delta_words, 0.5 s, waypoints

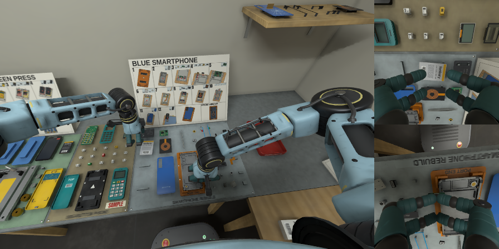R 63 568 201, 0 100 5, -100 1 -4, 0, tips 19 -8 109, 19 8 110, -19 6 109, -19 -6 109. L -215 525 356, 0 100 0, -11 0 99, 31, tips 19 23 109, 19 -24 109, -19 -24 109, -19 24 109. Base. Head -8 50. Camera 600, 0 77 64, 100 0 0

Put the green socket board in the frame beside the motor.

R left 44 down 10 near 19 ccw 4t500502499i500496498m500498498r500502498 L right 0 close 1t500500500i500500500m500500500r500500500 B500500500
